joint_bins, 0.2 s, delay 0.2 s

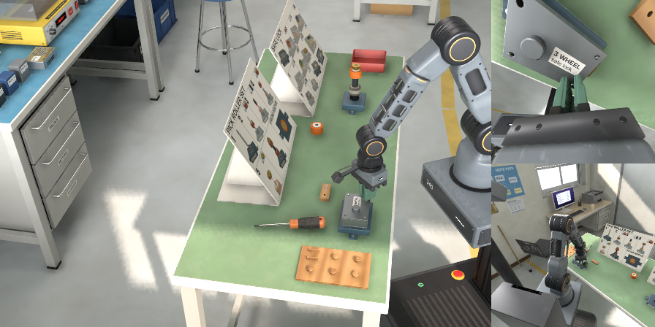R joints 8 18 132 0 30 -23, 383 -46 886, -1 0 -100, 26 -97 0, 8. Torso joints 500. Base. Camera 1055 1266 2142, -19 -77 -61, -96 28 -5

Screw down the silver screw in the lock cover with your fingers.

128 128 128 128 128 214 0 128 128 128 128
